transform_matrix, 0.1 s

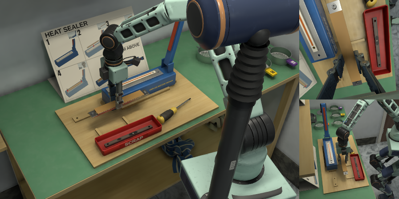R 472 272 860, 0 0 -100, -97 -25 0, 31. Camera -561 508 1806, 70 -25 -66, -32 -95 2
matrix: 0.254 -0.967 -0.001 0.472 -0.967 -0.254 -0.003 0.272 0.003 0.001 -1.000 0.860; gripper: 0.031

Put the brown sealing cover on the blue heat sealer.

matrix: 0.254 -0.967 -0.002 0.502 -0.967 -0.254 -0.004 0.237 0.003 0.003 -1.000 0.880; gripper: 0.000
